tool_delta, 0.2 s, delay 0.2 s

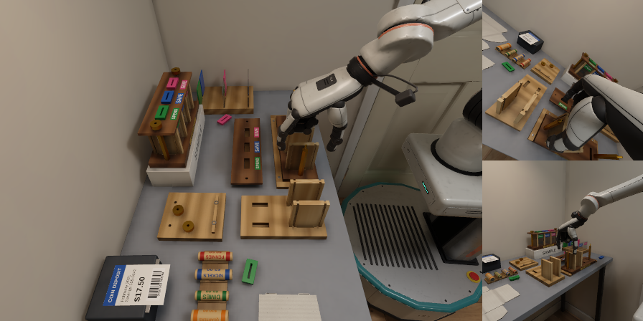R 149 465 478, -2 100 2, -100 -2 3, 68, tips 21 6 177, 21 128 178, 9 62 105, -14 57 93, -31 56 83. Base. Camera 620, -2 73 68, 100 3 0

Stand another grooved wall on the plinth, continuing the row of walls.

R596503499500501499499t500500500i500500500m500500500r500500500l501500501
